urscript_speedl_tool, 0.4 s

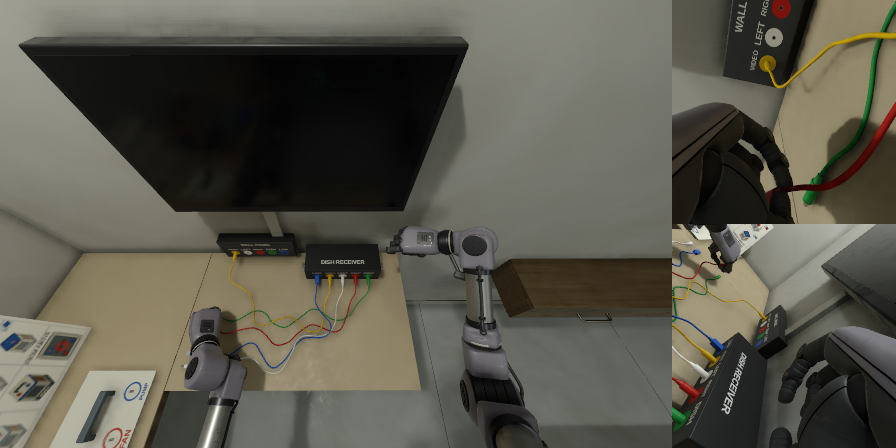R 188 612 326, -27 91 31, -95 -31 8, 10, tips 16 29 108, 22 64 109, 5 43 74, -11 40 66, -27 38 60. L -413 765 153, -62 77 14, -1 17 -98, 0, tips 14 -41 108, 21 -54 110, 5 -45 63, -12 -42 56, -28 -40 51. Base. Head 0 55. Camera 809, 0 82 57, 100 0 0

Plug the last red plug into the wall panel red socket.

speedl(in_tool([0.000, 0.000, 0.000, 0.00, 0.00, 0.00]), a=5) # right
rq_move(227) # right
set_thumb([0.000, 0.000, 0.000]) # right
set_index([0.000, 0.000, 0.000]) # right
set_middle([0.000, 0.000, 0.000]) # right
set_ring([0.000, 0.000, 0.000]) # right
set_little([0.000, 0.000, 0.000]) # right
speedl(in_tool([0.023, -0.119, -0.105, 0.35, 0.27, 0.56]), a=5) # left
rq_move(255) # left
set_thumb([0.000, -0.008, -0.004]) # left
set_index([-0.003, 0.012, -0.007]) # left
set_middle([0.000, 0.000, 0.000]) # left
set_ring([0.000, 0.000, 0.000]) # left
set_little([0.000, 0.000, 0.000]) # left
set_base([0.000, 0.000, 0.000])
set_head([0.00, 0.00])
